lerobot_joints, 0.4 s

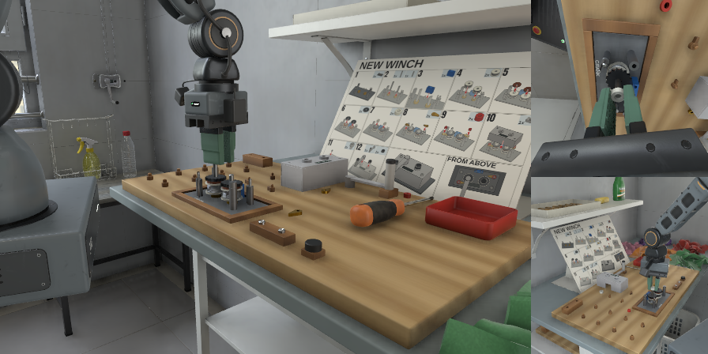R joints -9 8 132 0 41 64, 380 50 99, 0 0 -100, 82 57 0, 14. Torso joints 449. Camera 234 -589 219, 33 92 -24, 94 -34 0
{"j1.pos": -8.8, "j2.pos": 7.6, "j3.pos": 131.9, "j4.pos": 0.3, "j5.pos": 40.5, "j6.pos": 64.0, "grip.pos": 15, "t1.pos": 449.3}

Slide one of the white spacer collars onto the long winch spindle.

{"j1.pos": -8.8, "j2.pos": 9.4, "j3.pos": 132.4, "j4.pos": 0.3, "j5.pos": 38.1, "j6.pos": 64.0, "grip.pos": 0, "t1.pos": 449.2}
